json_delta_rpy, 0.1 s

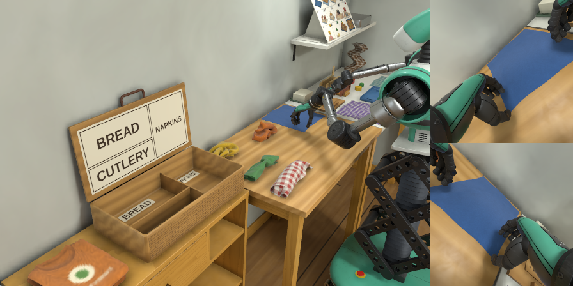R 539 -299 839, 1 1 -100, 99 15 1, 50, tips 15 15 124, 21 79 125, 4 79 126, -13 80 122, -28 82 109. L 542 -81 838, 1 0 -100, -99 14 -2, 42, tips 15 -18 124, 21 -75 126, 4 -76 126, -12 -76 121, -28 -78 110. Base. Camera -218 1688 1712, 53 -71 -46, -80 -59 0

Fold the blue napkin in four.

{"right": {"position": {"x": 0.4, "y": -0.1, "z": -4.7}}, "left": {"position": {"x": 0.2, "y": -0.3, "z": -4.5}}}
